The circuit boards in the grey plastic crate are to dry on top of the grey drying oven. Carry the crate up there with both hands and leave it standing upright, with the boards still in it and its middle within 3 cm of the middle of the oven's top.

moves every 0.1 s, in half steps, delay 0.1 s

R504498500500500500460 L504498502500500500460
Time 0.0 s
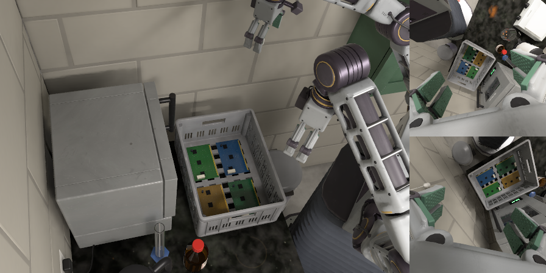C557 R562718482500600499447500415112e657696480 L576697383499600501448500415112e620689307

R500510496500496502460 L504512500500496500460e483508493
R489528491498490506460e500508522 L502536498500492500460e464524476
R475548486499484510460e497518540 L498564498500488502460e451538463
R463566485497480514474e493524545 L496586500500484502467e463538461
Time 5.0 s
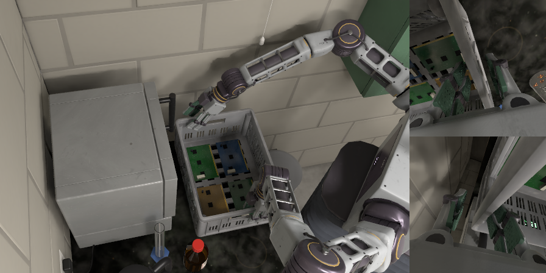C557 R518828484443581487523500403050e644748517 L570829395492600498523500403032e576716312

hold
R504496502500500500460
R504496502500500500468
hold
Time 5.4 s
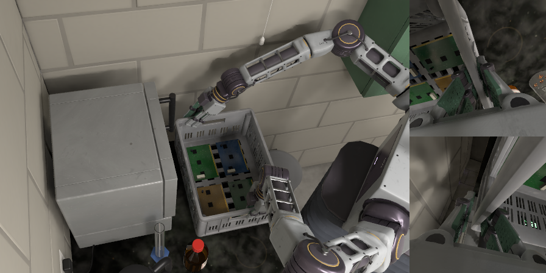C557 R518828483443581486523500403014e644748517 L570829395492600498523500403010e576716312

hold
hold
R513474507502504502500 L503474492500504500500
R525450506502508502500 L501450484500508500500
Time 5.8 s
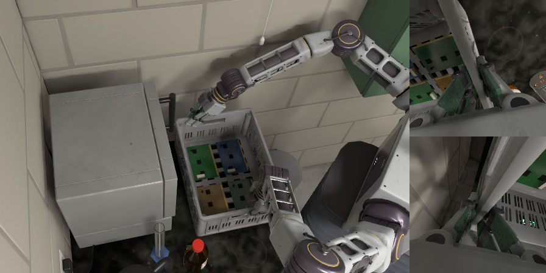C557 R518828483443581486523499403010e644748517 L570829395492600498523500403010e576716313

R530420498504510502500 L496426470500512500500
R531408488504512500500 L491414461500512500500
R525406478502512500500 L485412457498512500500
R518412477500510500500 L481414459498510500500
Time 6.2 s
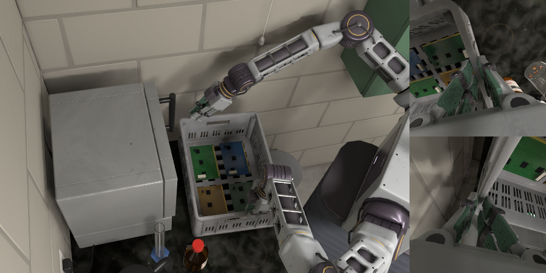C557 R523815482442581491515500401012e649737518 L568817390492600499515501401013e584719298

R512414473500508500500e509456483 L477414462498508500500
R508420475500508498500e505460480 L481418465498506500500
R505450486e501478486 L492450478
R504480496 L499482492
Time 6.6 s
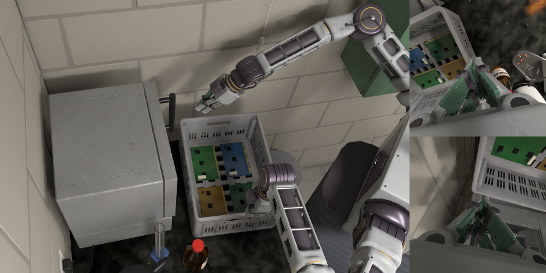C557 R526798477441581495509500400000e652727515 L564799382492600500509501400000e592727284

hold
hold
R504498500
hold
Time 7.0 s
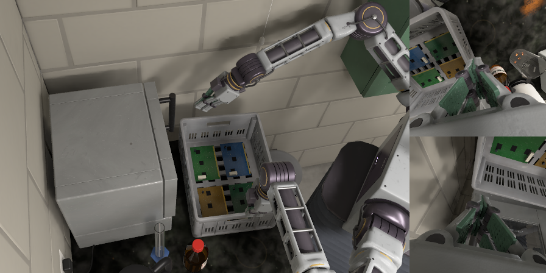C557 R526796476442581495508500400000e652726514 L564798381492600499509500400000e593727284

R504496500500500500540 L504498500500500500540
R500504504500498498540 L504504506500500500540
R497512510500496496540 L505512514500498498540
R493524517501496492540 L508522526500496496534
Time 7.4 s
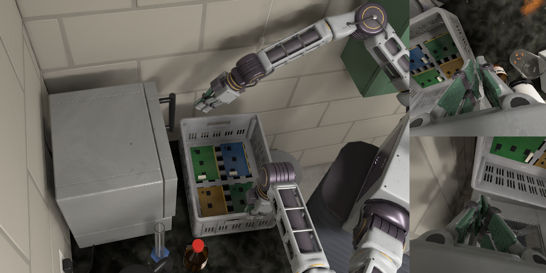C557 R526796476442581495509500400008e652727514 L564798381492600499509500400017e592726284

R489528521501494490524 L510528533502494496500
R487538521501494488500 L513536535502494494500
R489546519501494488500 L514544531502494494500
R497554510 L512552521502496496500
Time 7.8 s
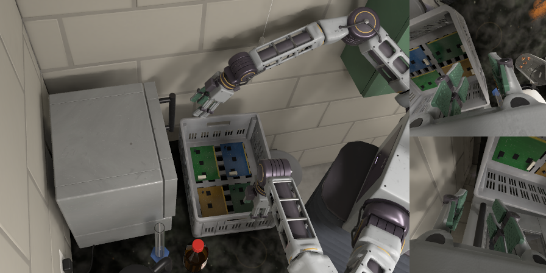C557 R523803480449585493512500401050e648733514 L565804387495600499512500401051e588721292

R504558506 L509556509
R508558501 L508558501
R508556501e490522499 L506558500
R508556501e486522495 L506554500
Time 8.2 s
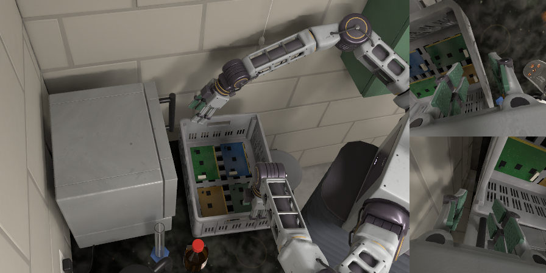C557 R522815482451587493514500401050e645739514 L567817390498600499514500401051e583719299

R506548502 L504548500
R506538502 L504538500
R504526500 L504526500
R504514500 L504514500
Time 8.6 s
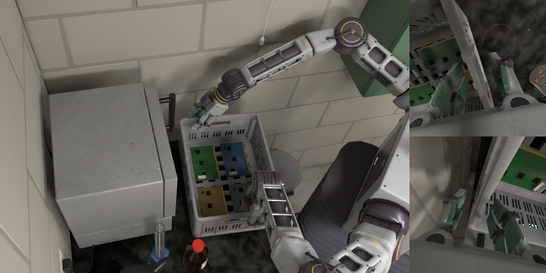C557 R523826482451587493514500401050e643743514 L567828390498600500514500401051e579720303

hold
hold
R504496502500500500460 L502496500500500500460
R504496502500500500460 L502496500500500500460
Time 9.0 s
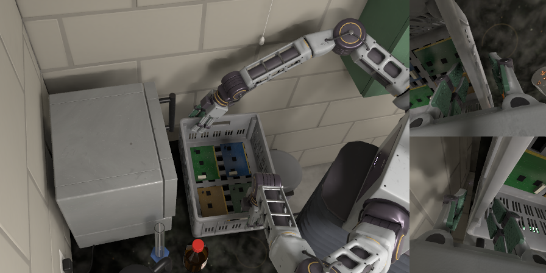C557 R523829482451587493514500401050e643744514 L567830390497600500514500401051e578721304

R502498502500500500460 L502496500500500500460
R502498500500500500463 L504496500500500500470
hold
R504496500
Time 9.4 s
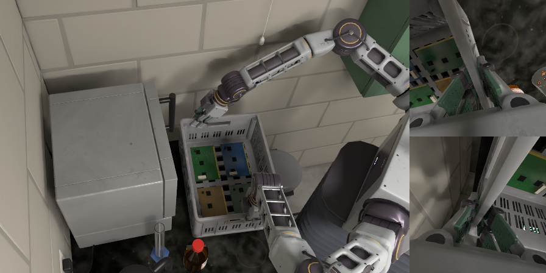C557 R523829482452587493514500401010e643744514 L567830390498600500514501401010e578721304

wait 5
R504496498
hold
hold
R504494498 L504496500
R504486498e496496498 L504488500e495488510
R504474498e496484498 L504476500e495476510
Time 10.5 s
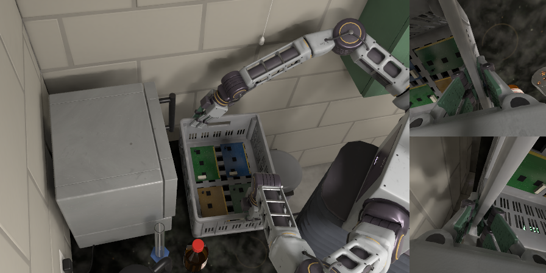C557 R523829482451587493514500401010e643744514 L567830390498600500515501401010e578721304

R504458500e496470496 L504460500e495464508
R504446500e496460496 L504450502e496458506
R506434500e498454498 L504436502e500454502
R506430500e500454498 L504432500e502452498
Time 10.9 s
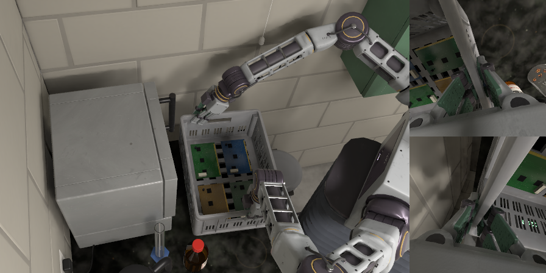C557 R523821482451587493514500401010e643737514 L567822390497600500515501401010e578714304

R506438500e498458498 L504440500e498452502
R504444500e496458496 L502446500e496452506
R504448500e496462496 L502448502e494454506
R504448500e496462498 L502448502e496456506
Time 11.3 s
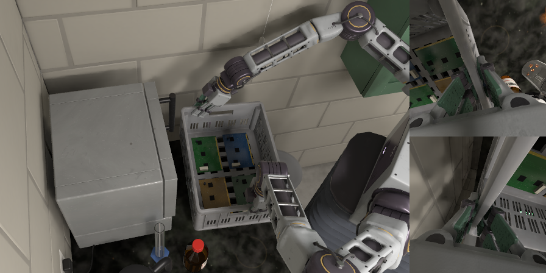C557 R523810482451587493514500401010e644727514 L567811390497600500515501401010e579704303

R506452500e496464498 L504452500e494458506
R506452500e496462496 L504450500e494456506
R506450500e496462496 L504450500e495454508
R504450500e496464496 L504450500e494456506
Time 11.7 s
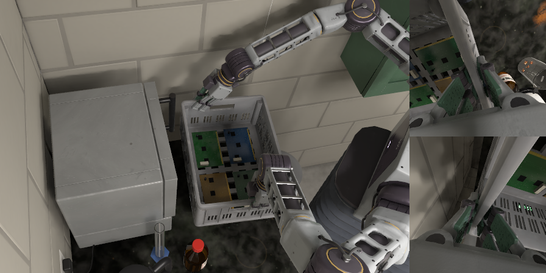C557 R523800482451587493514500401010e644717514 L567802390497600500515500401010e579695303

R504450500e496462496 L504450500e494456506
R504446500e496460498 L504446502e494454506
R506446500e496458498 L504446502e496454506
R506448500e496460498 L504448500e496456506
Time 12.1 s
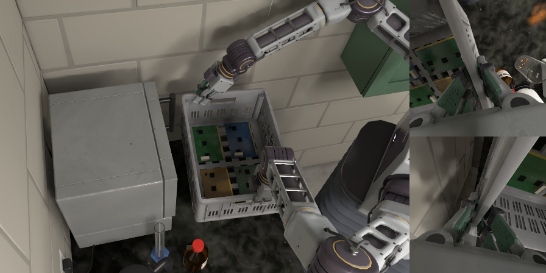C557 R523791482451587493514500401010e644708514 L567792390497600500515500401010e579685303

R506454500e494464496 L504456500e493458509
R506464500e492470497 L504464500e489460513
R506478500e492486497 L504476500e491474515
Re494500496 Le493492511
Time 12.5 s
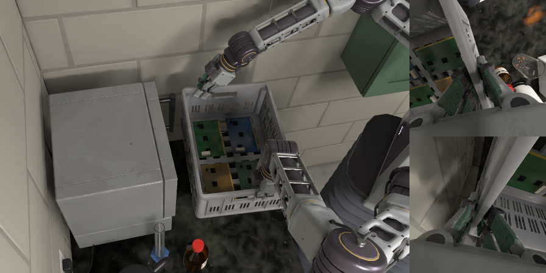C557 R523783482451587493514500401010e643699514 L567785390497600500515500401010e578676303

hold
R504490500
hold
hold
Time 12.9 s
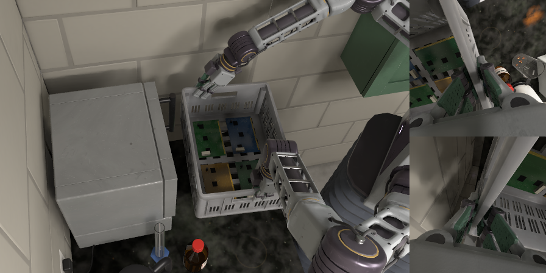C557 R523784482451587493514500401010e643698514 L567785390497600500515500401010e578675304

R508466497 L506468498
R508440493 L506440496
R509410489 L505412492
R513398485 L507400485
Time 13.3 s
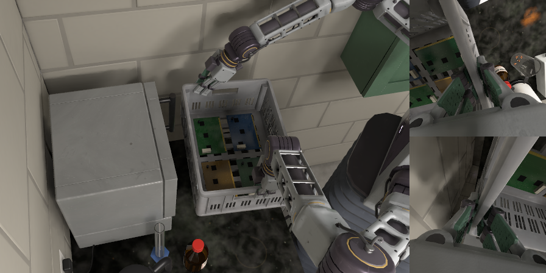C557 R523777481452587493514500401010e644696514 L567778389498600500515500401010e581675301

R513388483e511458491 L507388483
R513386481e511458489 L507386481
R513386481500502502500e509460487 L501386480500504500500
R511388481e507462485 L494386478
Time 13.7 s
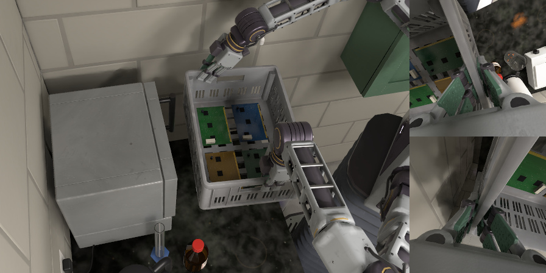C557 R525755477452587494513500401010e648687513 L568757385498600500514500401010e590677290

R506390477500504502500e503466480 L486388475500506500500
R502392476500504502500e496468472 L476392472500508502500
R494400472500506502500e487472463 L462400467500510502500
R486412471498508502500e479478457 L445410464500512500500
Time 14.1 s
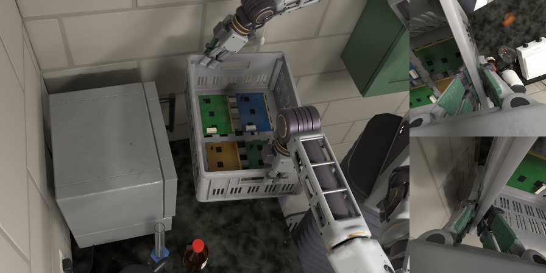C557 R525734473451587496508500400010e649678509 L564735379498600500509500400010e595680283

R476426472498510502500 L429424463500514500500
R468440474500512502500 L417440464500514500500
R464456476500514502500 L407456467500516500500
R462466479500514502500 L402466469500518502500
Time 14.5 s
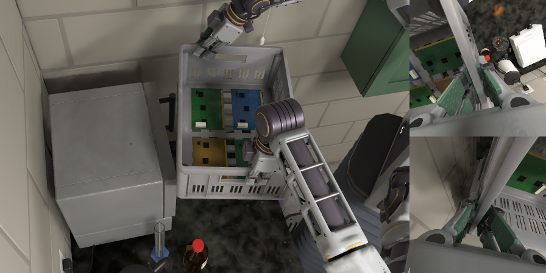C557 R518721469452588501499500400010e645674500 L548722371498600500500500400010e596681282

R463478481498514504500 L402476473500518502500
R467486482498516502500 L400482477500518502500
R469492482500516502500 L398488479500520500500
R471496482500518502500 L398494481500520500500
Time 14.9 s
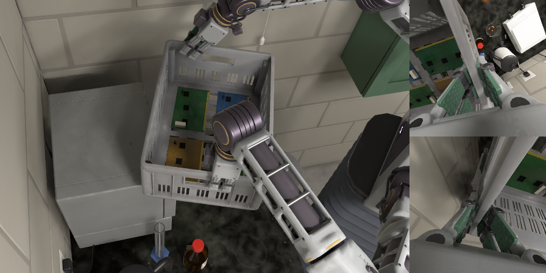C557 R509718466452587507486500401010e637676488 L527719365498600500487500401010e592679286

R473502484500518502500 L399500485502522502500
R479506483500520502500 L399506487502522502500
R487510485500518502500 L409508492500522502500
R495512486500518502500 L423510495500520502500
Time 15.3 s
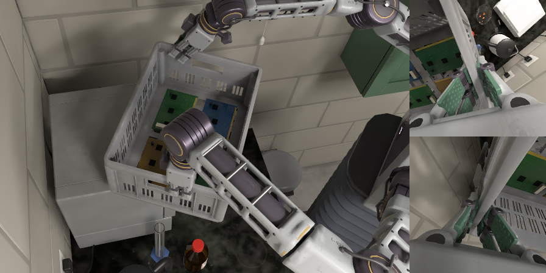C557 R503720463453587515471501404010e630681476 L504722361498600501472500404010e585676295

R501516490500514502500 L442510500500518502500
R507516491500512502500 L456512503500516502500
R510518493500508500500 L472514506500510500500
R512520495500504500500 L484516505500508500500
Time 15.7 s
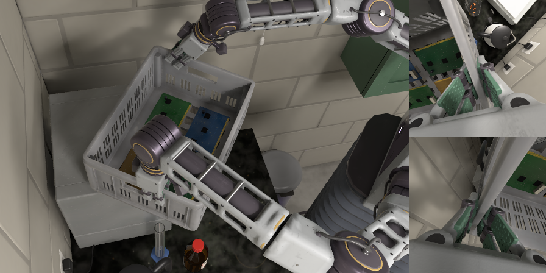C557 R501725462454587520460500408010e628684471 L491726360497600501461500408010e579675302

R510518495 L496516504
R510514495 L504512504
R510506495498498500500 L506502504
R508504495
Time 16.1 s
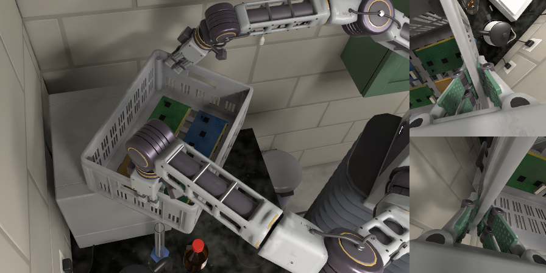C557 R502728462454587521458500409010e628684472 L490730360497600501459500409010e577676304

hold
hold
R506506496500498498540
hold
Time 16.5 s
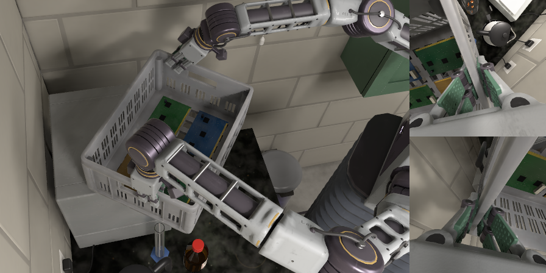C557 R502728462455587521458500409010e628685471 L490730360497600501459500409010e577676304

hold
hold
hold
hold
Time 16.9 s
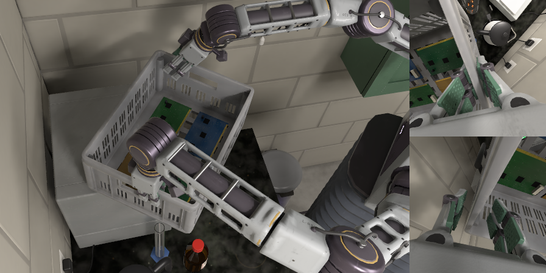C557 R502729461455587520459500409050e627685471 L490729361497600501459500409010e577676305

R506494500
R520476495
R535458487
R549442484
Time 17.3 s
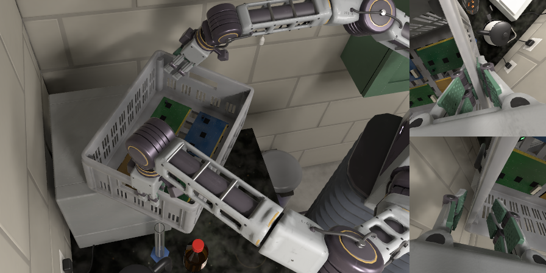C557 R504727460455587520459500409050e628684472 L490729361498600501459500409010e577676305

R557438480e529450510 L504506502500498500500
R561438478 L495506508500490500500
R562446473 L487506515500480498500
R559456478 L478506524500472500500
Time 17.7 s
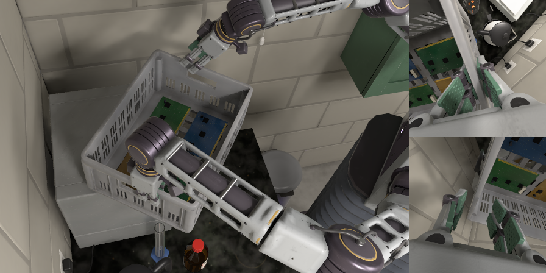C557 R513716456454587521459500409050e636672476 L490729361498600501460500408010e576676306

R551466482 L472504530500468502500
R543474485 L470502530500468504500
R537480485 L472502528500468504500
R531486488 L474502526500468504500
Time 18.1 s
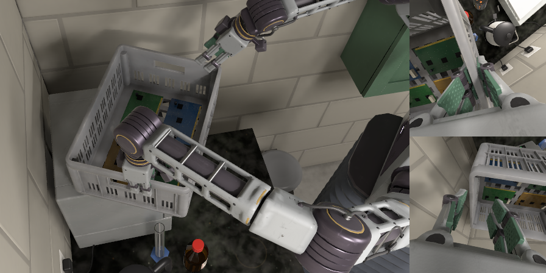C557 R524708451454587520459500409050e643664480 L483730367499600500481500402010e572674315

R525488490 L474502526500466502500
R518492493 L472502526502466502500
R512492497 L472502528502466502500e473518546
R508494499 L472502528500466502500e473526542
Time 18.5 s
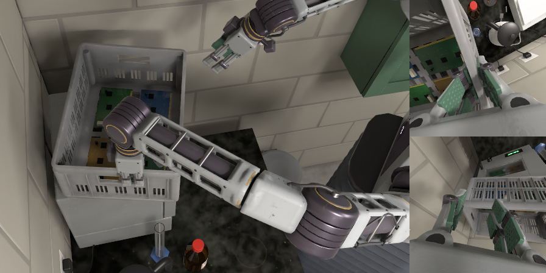C557 R528706449455587520459500409050e646661481 L478730372498600500502500400010e569674324

R506496500 L476502526500468502500
L481502521502472502500
L487502513500478502500
L494502506
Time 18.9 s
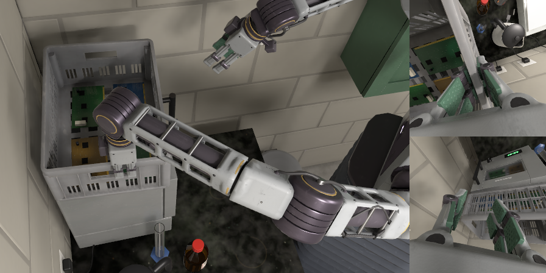C557 R529706449455587520459500409050e647660481 L472730377498600500520500402010e565676332

hold
hold
L504494500500500500500
hold
hold
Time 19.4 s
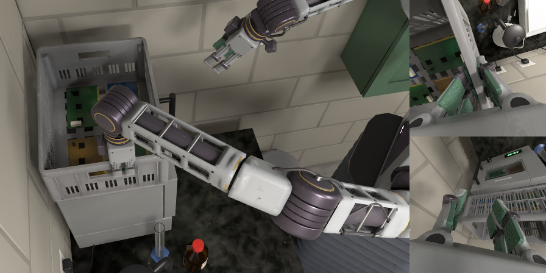C557 R529706449455587520459500409050e647660481 L472730378498600499522500402010e564677334

hold
L506492502500500500500
R506496502
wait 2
L506492502500500500540
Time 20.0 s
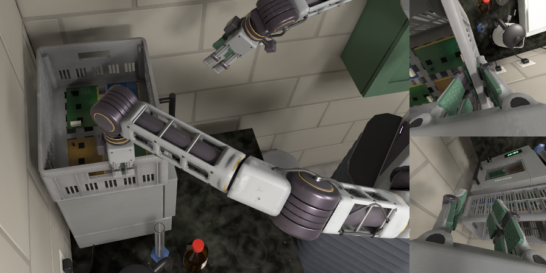C557 R529706449455587520459500409050e647660481 L472730378498600499522500402010e564677333

L506496502
hold
hold
hold
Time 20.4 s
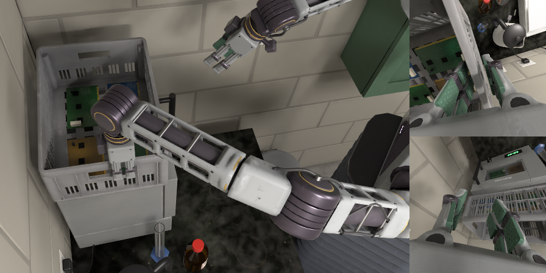C557 R529706449455587520459500409050e647660481 L472729378498600499522500402038e564677334

hold
hold
L514486501500496502500
L528472504500494502500
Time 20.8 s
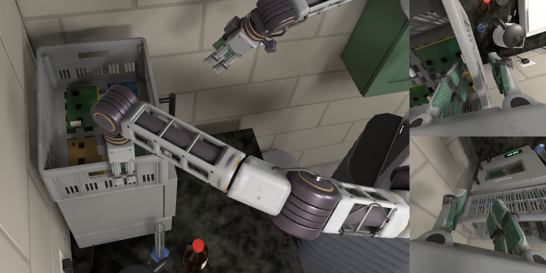C557 R529706449455587520459500409050e647660481 L472730378498600499522500402050e564677334

L547450507
L561432512
L569418515
L573416517
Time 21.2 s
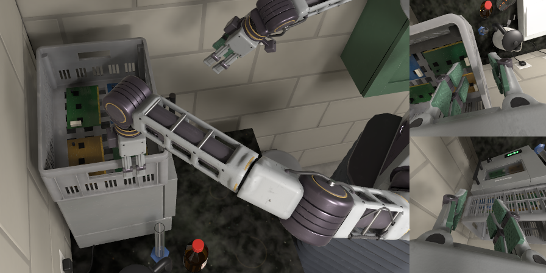C557 R529706449455587520459500409050e647660481 L479721379497600499524500403050e569671329

L573420517
L571424517
L563436514
L551450510
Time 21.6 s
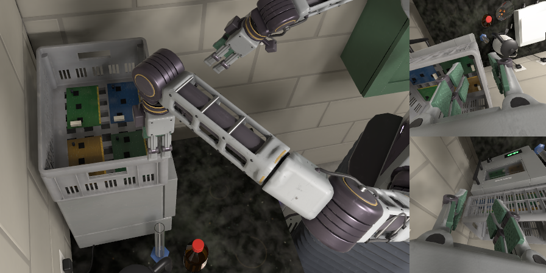C557 R529706449455587520459500409050e647660481 L494705383497600499524500403050e576664324

L533468508
L516484503
hold
hold
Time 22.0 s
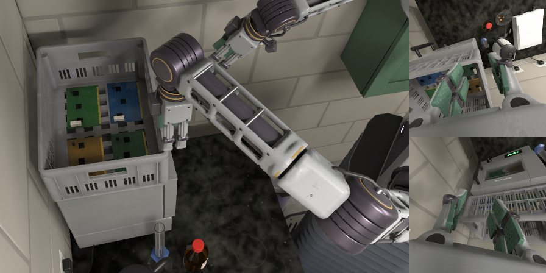C557 R529706449455587520459500409050e647660481 L500698384497600499524500403050e579661322

hold
L506496502
hold
L510494503
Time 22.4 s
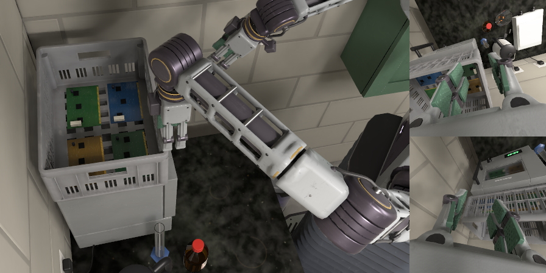C557 R529706449455587520459500409050e647660481 L500698384498600499524500403050e579661322

hold
hold
hold
hold
